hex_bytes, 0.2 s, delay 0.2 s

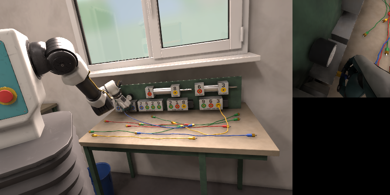R -224 437 1181, -26 85 45, 86 42 -28, 0, tips 16 40 104, 18 62 107, 6 45 63, -10 44 56, -22 42 51. Base. Camera 478, -4 29 96, 99 14 0

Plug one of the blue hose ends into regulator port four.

8237F88007F47FA81CFFF800800800800800800800800800800800800800800800800800800
